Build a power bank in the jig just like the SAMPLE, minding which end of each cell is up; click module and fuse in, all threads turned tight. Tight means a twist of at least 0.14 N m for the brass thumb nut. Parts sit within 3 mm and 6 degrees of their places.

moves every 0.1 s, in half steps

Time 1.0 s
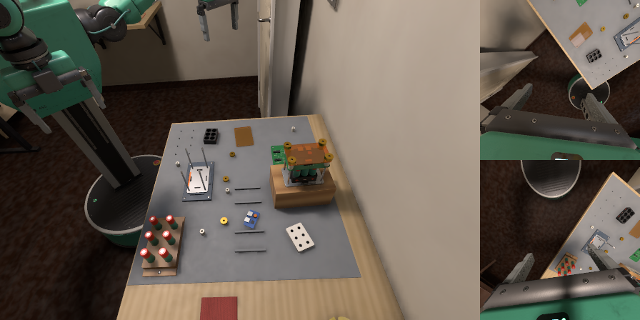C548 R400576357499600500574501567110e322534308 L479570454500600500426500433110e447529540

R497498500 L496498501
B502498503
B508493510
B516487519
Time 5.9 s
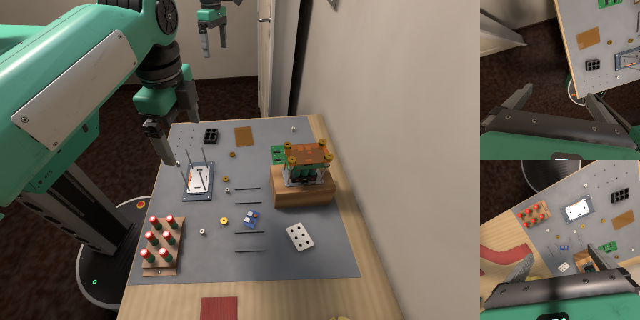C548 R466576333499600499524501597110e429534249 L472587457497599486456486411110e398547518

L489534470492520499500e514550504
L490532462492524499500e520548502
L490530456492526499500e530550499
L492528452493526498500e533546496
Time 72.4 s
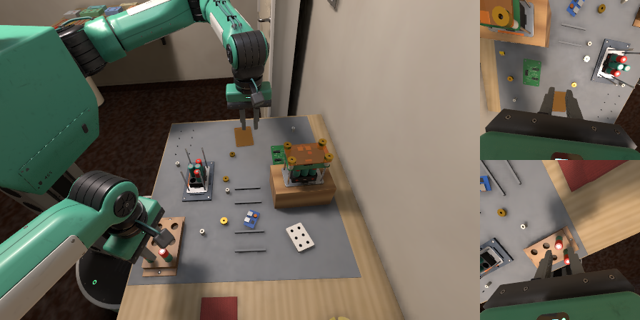C548 R443626299501600500469500405031e403554217 L499607377500600500400500499023e467549465

R501520502
R501526502500500503500
R500528500
R497520500
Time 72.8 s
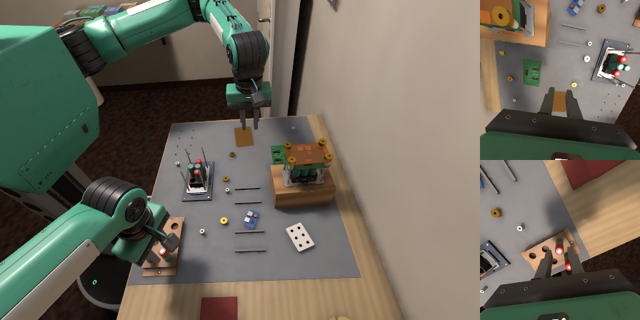C548 R444632299499600500469499405031e405557218 L499607377500600500400500499023e467549465

R497512500
hold
hold
R498498501500500500469
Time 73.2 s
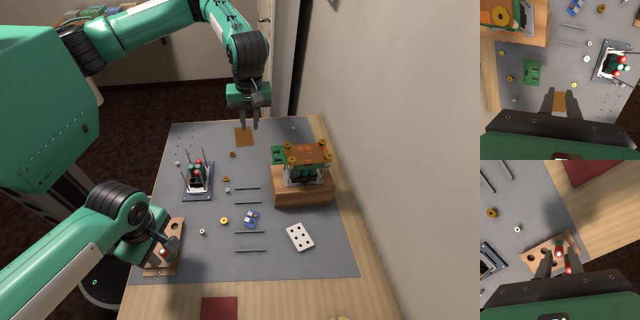C548 R444634299499600500469499405031e405558218 L499607377500600500400500499023e467549465

hold
hold
hold
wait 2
R498478501e499484498
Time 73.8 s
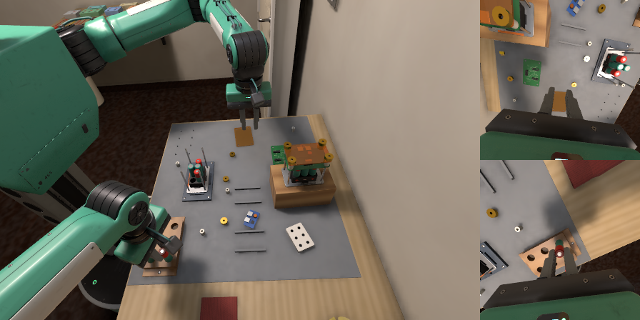C548 R444634299499600500469499405017e405558218 L499607377500600500400500499023e467549465

R500454503e498472501
R500430516500506500500e505466506
R501416533500514500500e518456519
R504420559500516500500
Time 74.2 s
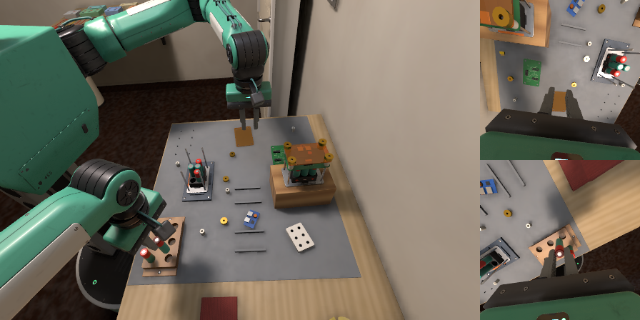C548 R444620303499600500464500407017e406550220 L499607377500600500400500499023e467549465

R506432580500518500500
R510446595500518500500
R512456601500518500500
R512466604502518499500
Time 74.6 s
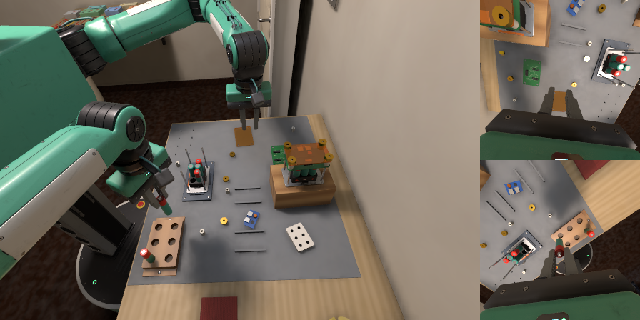C548 R447608322499600499452499412017e420542235 L499607377500600500400500499023e467549465

R509472606502518499500e562472589
R509478606502518499500
R509484606502518499500
R509492606500518500500
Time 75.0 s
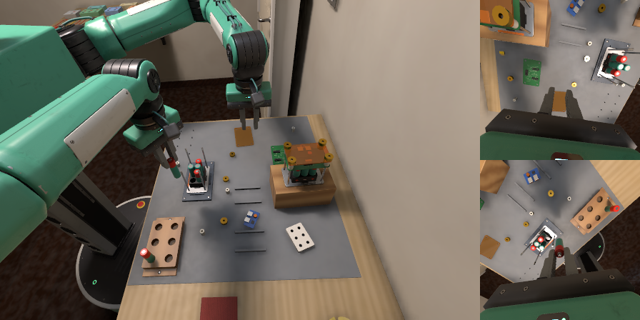C548 R449603346500600499440499420017e433537256 L499607377500600500400500499023e467549465

R511500605500518500500
R509524591502516499500
R506550570502512499500
R503574536502508499500
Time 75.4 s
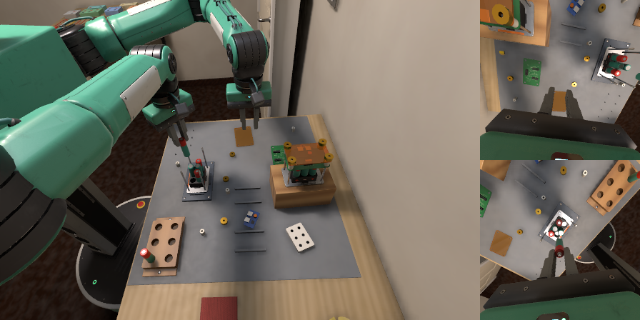C548 R452608366499600498431498428017e441539276 L499607378500600499400500499023e467549465

R499586508
R499570496
R497544497
R497520500
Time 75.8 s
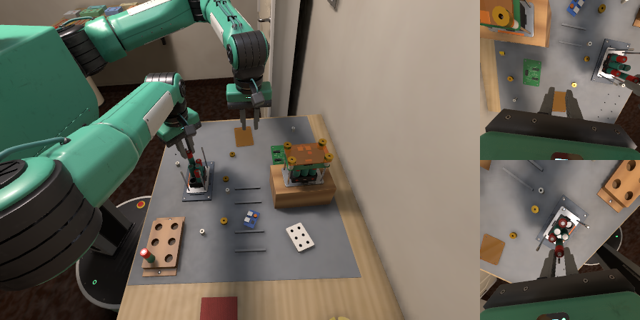C548 R452623367500600499430499429017e444547278 L499607377500600500400500499023e467549465

hold
hold
hold
hold
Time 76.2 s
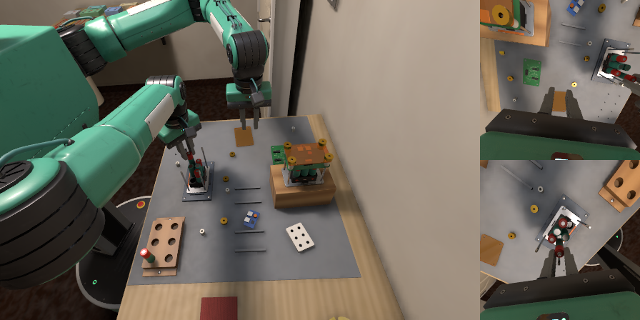C548 R452624367500600499430499429017e444547278 L499607377500600499400500499023e467549465

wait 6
R497500497
R499502496498500501500
R501506494
R501508494498500501500
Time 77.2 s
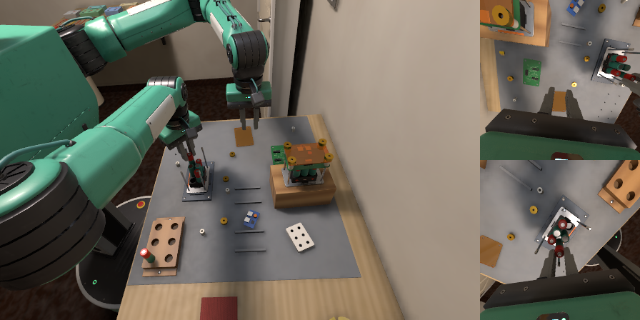C548 R452625367499600498430498429017e444548278 L499607377500600499400500499023e467549465

R499508496
R497508497
R497508500
R497508500
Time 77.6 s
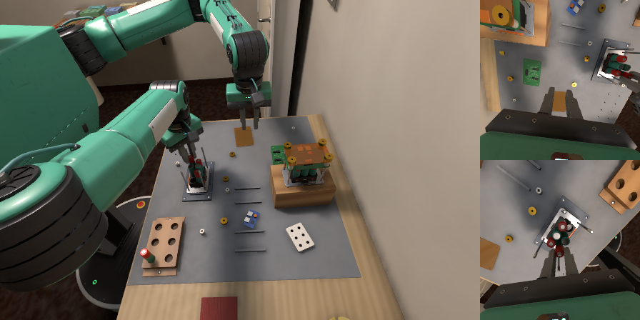C548 R453627366499600498430497429017e444549278 L499607377500600499400500499023e467549465

R499508498
R497508497
R496508498
R497508500
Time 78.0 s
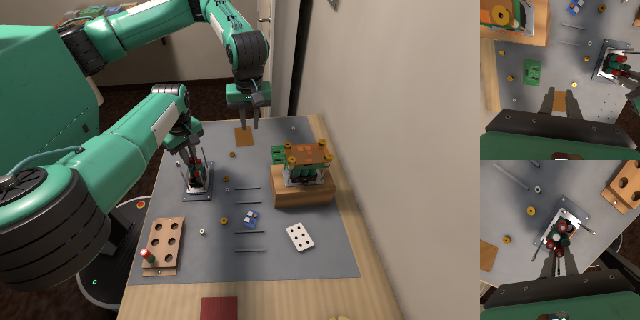C548 R452629366499600498430497429017e444550278 L499607377500600499400500499023e467549465

R499508498
R499508498
R499508498
R497508500
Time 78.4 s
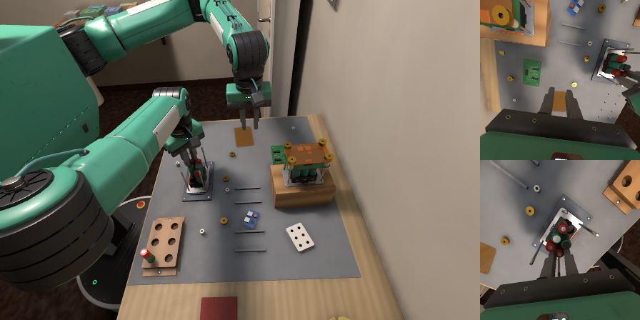C548 R453632366499600498430497429017e445551279 L499607377500600499400500499023e467549465

R496506498
hold
hold
R496502498
R496498498498500501510
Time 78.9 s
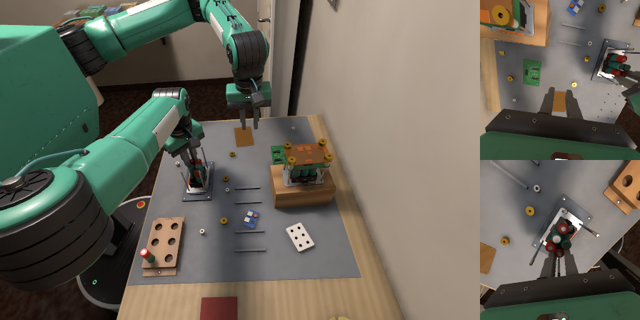C548 R453632366499600498430498429017e445551279 L499607377500600499400500499023e467549465

R496498498500500500506
hold
R499498498500500500500
R499498498
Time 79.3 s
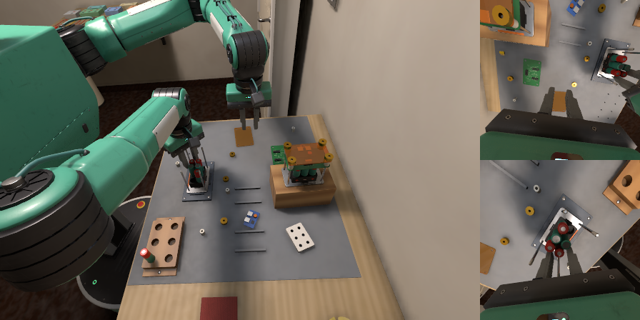C548 R453632366499600498430498429026e445551279 L499607377500600499400500499023e467549465

hold
R497496500
R497480500
R497462500
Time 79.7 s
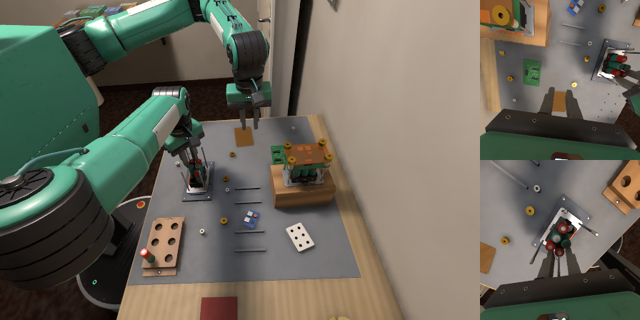C548 R452630366499600497430497429023e444550279 L499607377500600499400500499023e467549465

R499444498
R498434494e491460492
R489440470500496500500
R479452442500494500500
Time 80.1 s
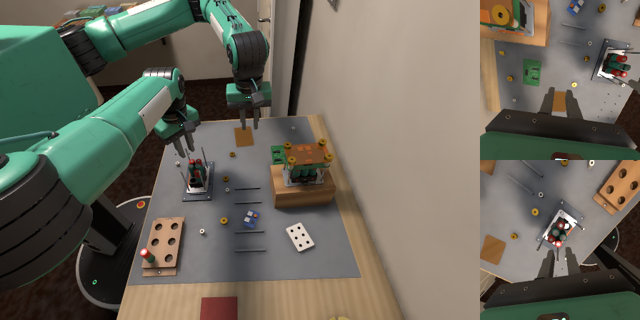C548 R452619365499600497430497428023e442543275 L499607377500600499400500499023e467549465

R476468419502494499500
R473482406502492499508
R470492403500492500500
R469498404500492500500
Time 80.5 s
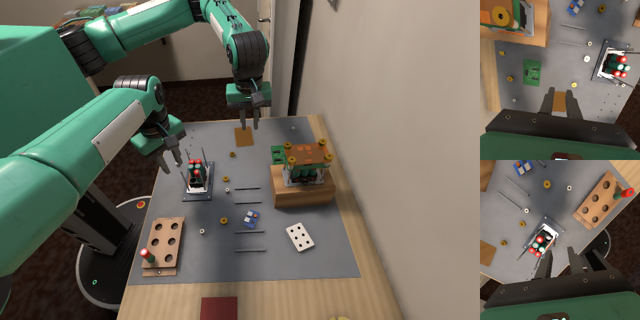C548 R446613345500600499435499424030e434540256 L499607377500600499400500499023e467549465

R469502404500492500500
R469504402500492500500
R469506402499492498500e432506411
R469510404499492498500e429506419
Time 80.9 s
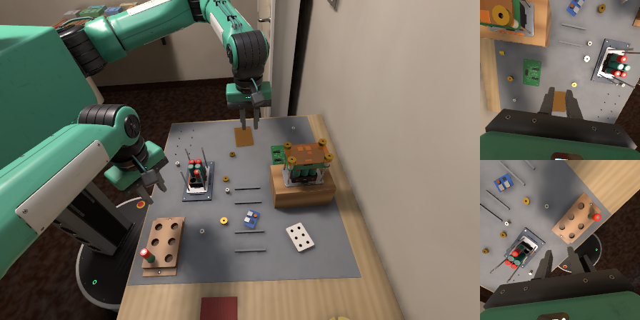C548 R440614324501600499440500420031e420541235 L499607377500600499400500499023e467549465

R470516406500492500500
R471522407500494500500
R474534418500494500500
R478542435500494500500
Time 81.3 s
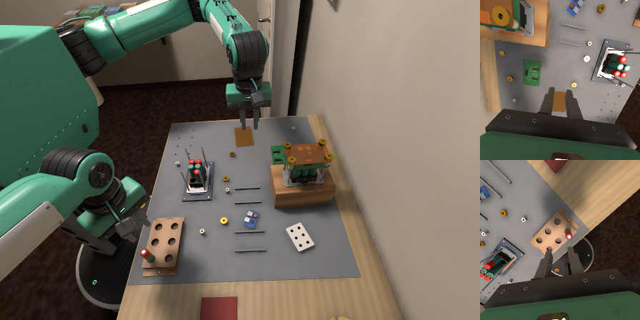C548 R434619304501600500444501417031e403547218 L499607377500600499400500499023e467549465

R488538463
R496530488497498500500
R500516500
hold
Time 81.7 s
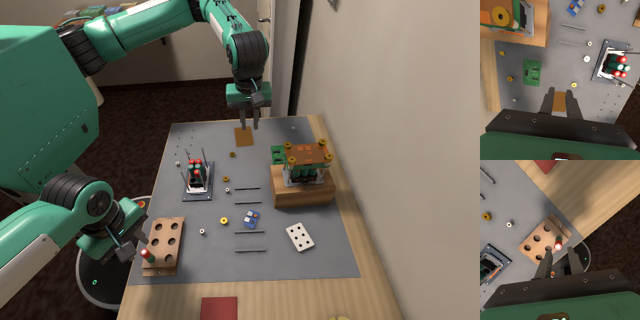C548 R432626299501600500446500416031e399551215 L499607377500600500400500499023e467549465

hold
hold
hold
hold
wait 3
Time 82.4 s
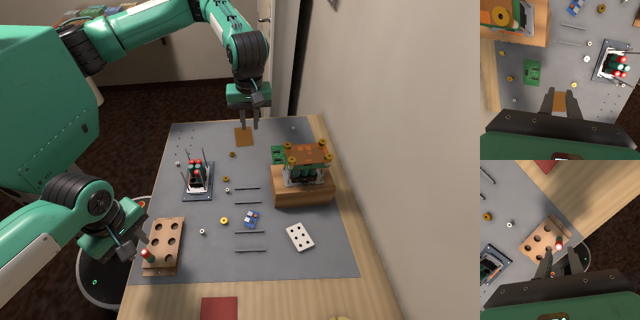C548 R432626299501600500446500416031e399551215 L499607377500600500400500499023e467549465

R498510501501500502500
R500522503500500503500e511506504
R500528503
R498528501
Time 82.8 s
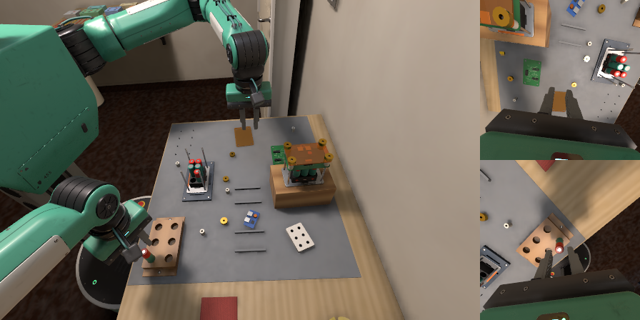C548 R433630300499600499446499416031e401552216 L499607377500600500400500499023e467548465

R497520500
R497510500
hold
hold
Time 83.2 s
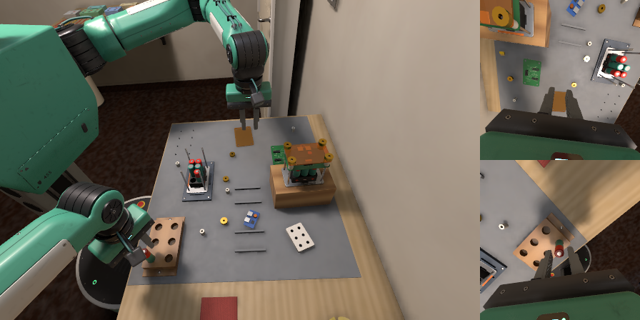C548 R433633300499600499446499416031e402554216 L499607377500600500400500499023e467548465

R500500500500500500469
hold
hold
hold
hold
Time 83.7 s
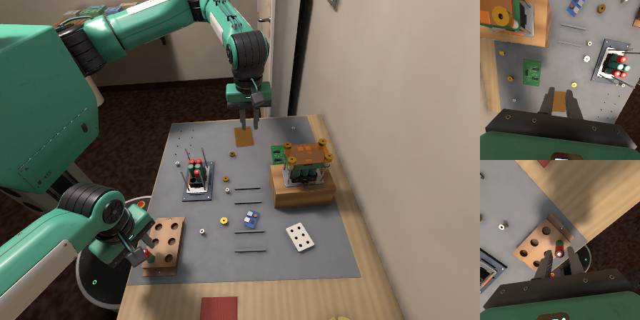C548 R433634299499600499446499416031e402554216 L499607377500600500400500499023e467548465

hold
R497498500
hold
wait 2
R498478501
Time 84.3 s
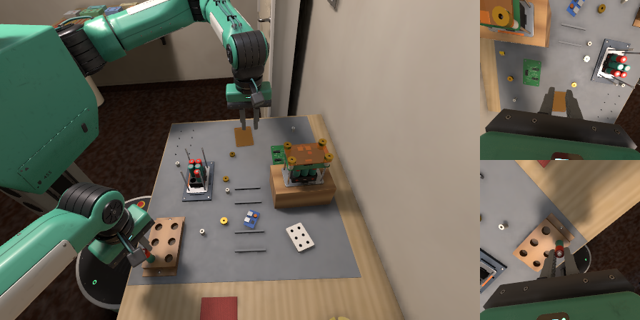C548 R433634299499600499446499416017e401554216 L499607377500600500400500499023e467548465

R500456503500498500500
R500434510500482500500
R504422520500464500500e507458512
R511424542500452500500e531452532
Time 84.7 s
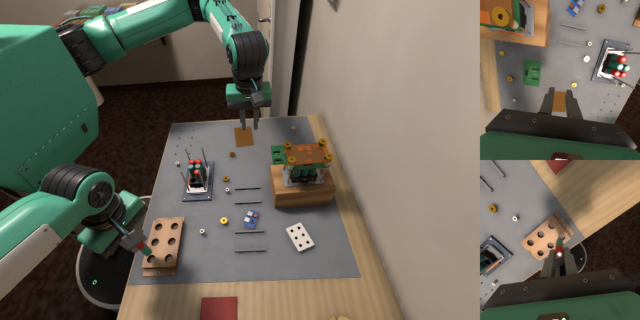C548 R433621301500600500458500409017e401548217 L499607377500600500400500499023e467549465

R519432562500448500500
R525442575500446500500
R527452581500444500500
R527464584500446500500
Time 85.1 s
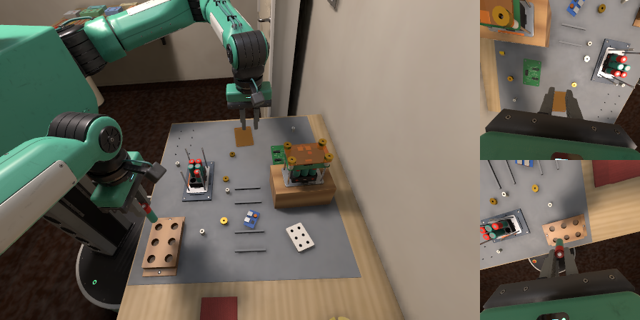C548 R439608317499600499498499400017e414540229 L499607377500600500400500499023e467549465

R528470585500446500500
R529478587500446500500
R529484590500446500500e560496583
R529490590500446500500e554500582
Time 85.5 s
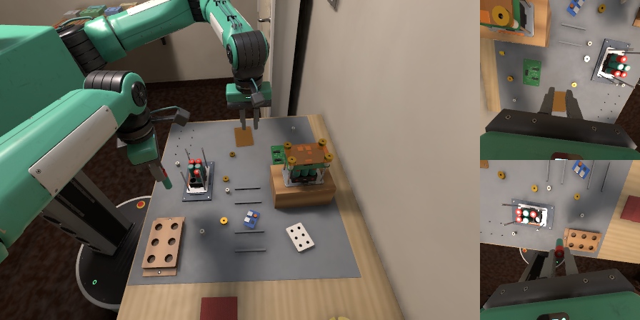C548 R446603336499600498539499408017e428538247 L499607377500600500400500499023e467549465

R529500587502448499500e549510579
R524526574502452499500
R517552553502462499500
R509576526502478499500
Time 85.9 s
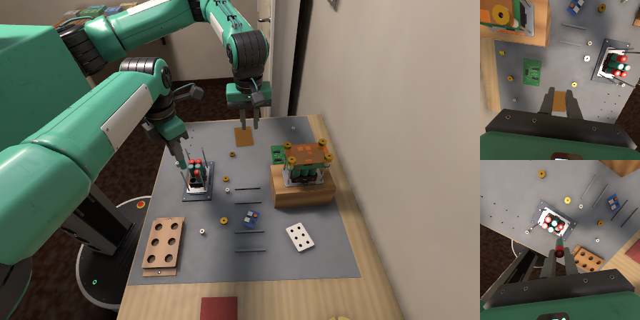C548 R452609352499600498569499428017e438542262 L499607378500600499400500499023e467549465

R502584506
R497566497
R497540497
R497518500
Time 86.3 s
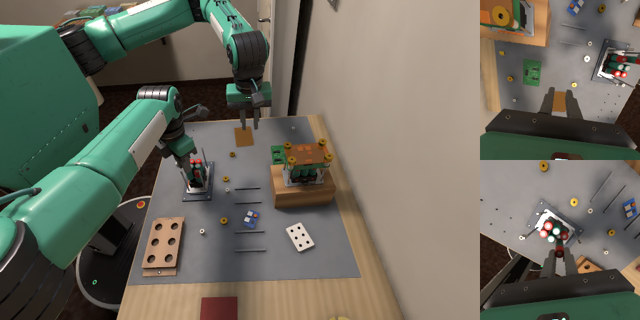C548 R452623353499600499571500430017e440551264 L499607377500600500400500499023e467549465

R497506500
hold
R497498497
hold
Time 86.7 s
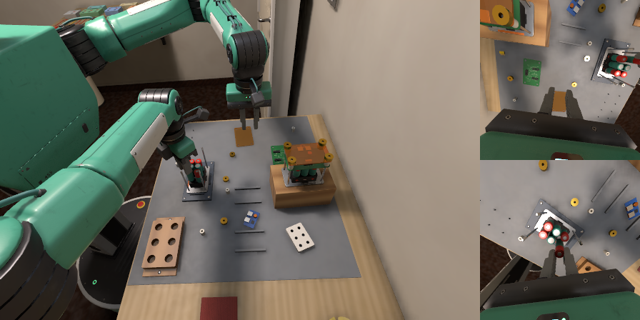C548 R452624353500600499571500430017e440551264 L499607377500600499400500499023e467549465

hold
hold
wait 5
R501502502
R503506503
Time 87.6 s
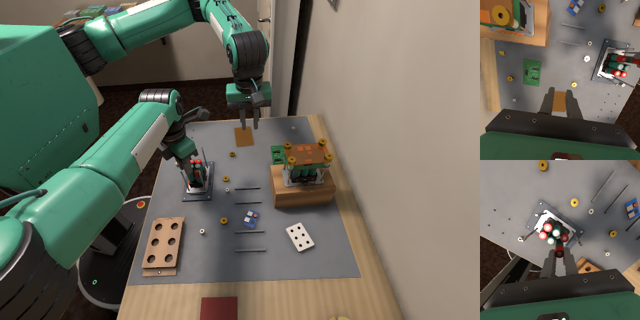C548 R452625354500600499571500430017e440551264 L499607377500600499400500499023e467549465

R501508504
R500508503500500500500
R497508500
R497506497
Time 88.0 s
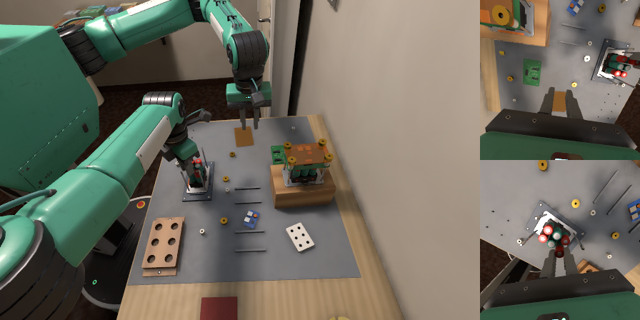C548 R453627354499600499571500430017e441553265 L499607377500600499400500499023e467549465

R497508497
R497508500
R497508500
R497508500
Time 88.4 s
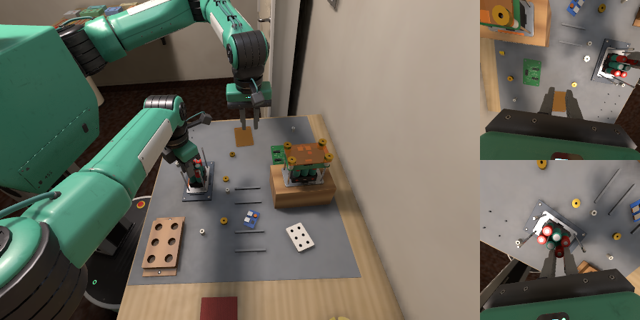C548 R453629354499600499571500430017e441554265 L499607377500600499400500499023e467549465

R499510498
R499508498
R497508500
R497508500
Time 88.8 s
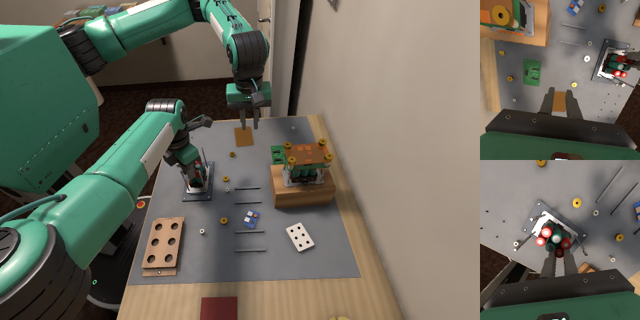C548 R453631354499600499571500430017e441555265 L499607377500600499400500499023e467549465

R499508498
R497506497
hold
hold
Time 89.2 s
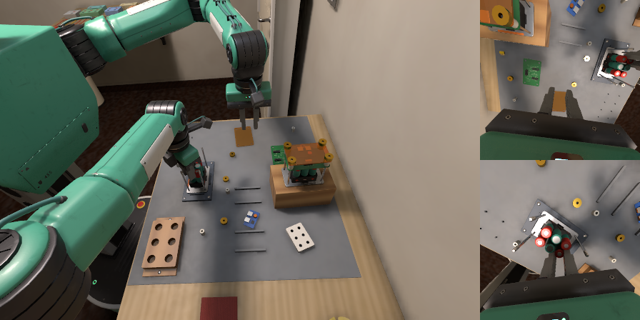C548 R453632354500600499571500430017e441556265 L499607377500600499400500499023e467549465

R499502498 L513486503500500500540
R499498498498500501510 L531480506502500499540
R496498498498500501506 L554500510502500499540e507498484
R496498498500500500500 L575528513499498498526
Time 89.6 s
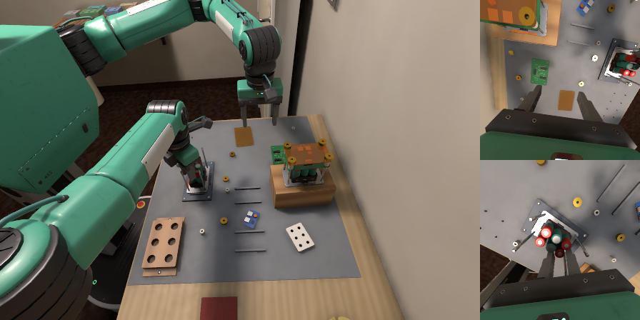C548 R452632354499600499571500430023e441556265 L509606379500600500400500498080e467548464

R499498498 L577554515
R500494500 L565574514
R499478498 L550586511500500497500
R497458500 L538592508e510540481
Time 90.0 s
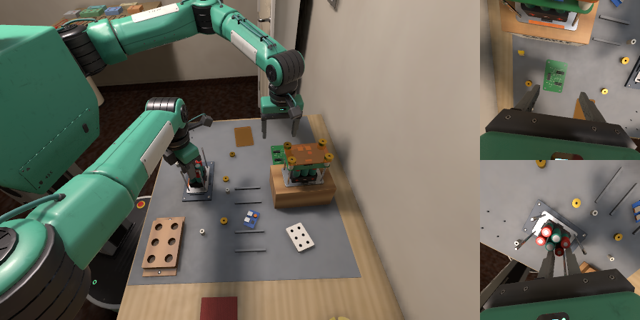C548 R453629354499600499571500430023e441555265 L523623382500600499400500498080e470556460

R497438500 L524592504
R503432495e492460494 L511586501
R535444477500506500500 L503566500
R568462457500512500540 L500540500
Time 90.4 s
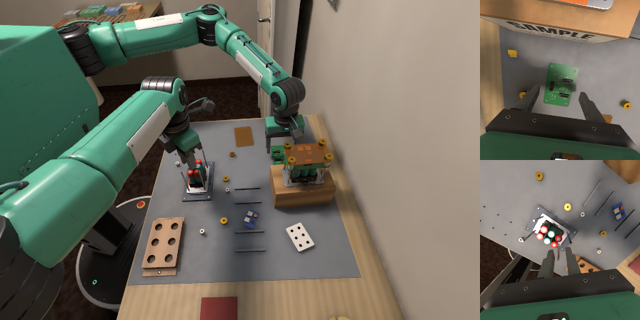C548 R459616351499600499569500427023e439547263 L526640383501600499400501498080e471564457

R585482446500512500540 L497516497
R588494444502512499540 L497504497
R590502442502514499532
R590506442499514498500
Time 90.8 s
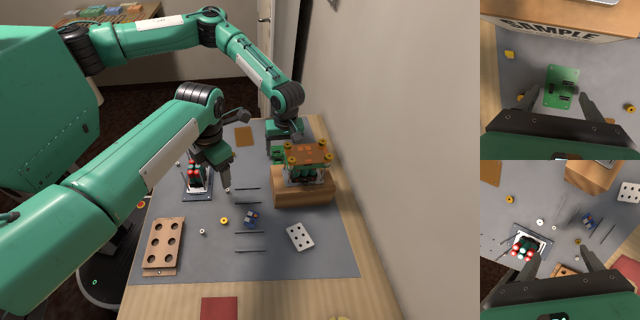C548 R479615339499600500561501421079e437549258 L526642382501600499400501498080e471565457

R590510442499514498500
R590514445500512497500
R590518445500512497500
R588522447500514497500
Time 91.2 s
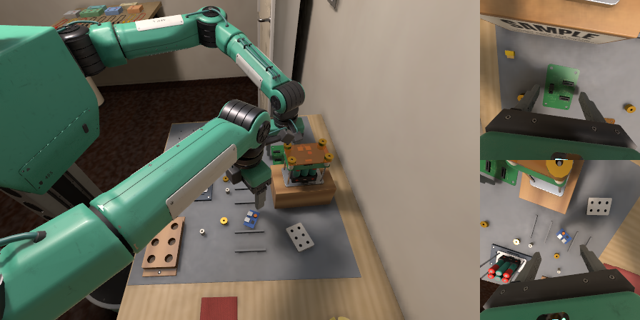C548 R499619327499600500553500415079e438553258 L526642382501600499400501498080e471565457

R587526445500514497500
R585530446499512498500
R582540449499512498500
R577550453500514497500
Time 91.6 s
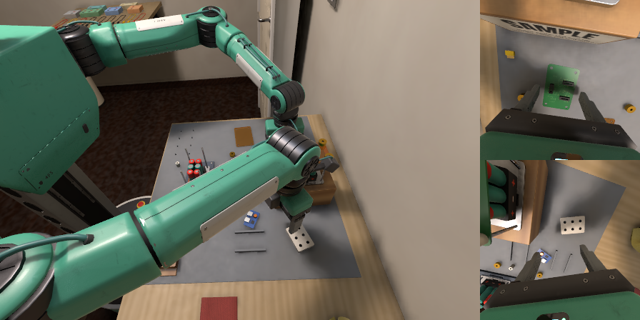C548 R518627316499600500544500410079e441559263 L526642382501600499400501498080e471565457

R564562461500512497500
R547568472499510498500
R524558485497508497500
R506540495
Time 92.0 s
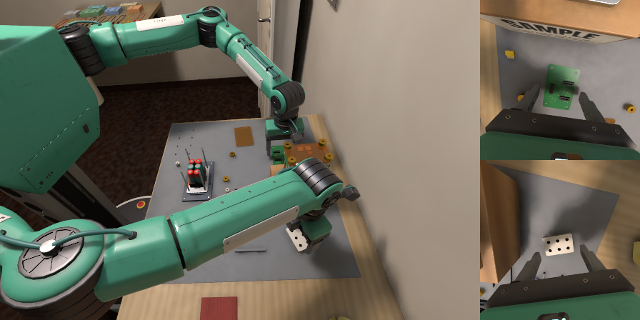C548 R527640311500600499538499407079e443568272 L526642382501600499400501498080e471565457

R497518500500500497500
R497504500
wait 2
L497498500
hold
